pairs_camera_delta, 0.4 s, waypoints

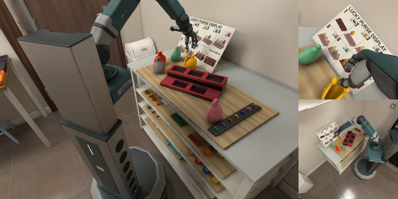R 279 -350 1156, 10 77 62, 72 -49 49, 46, tips 15 16 124, 21 77 125, 4 77 126. Base. Camera 1440, -9 -77 -63

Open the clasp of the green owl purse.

position x=-52 y=-58 z=+38 rotation rx=-3.3 ry=-7.5 rz=-8.7 grip=+1 thumb thumb_x=+0 thumb_y=-1 thumb_z=+0 index index_x=+0 index_y=+0 index_z=+0 middle middle_x=+0 middle_y=+0 middle_z=+0 | base forward=+0 left=+0 turn_left=+0.0
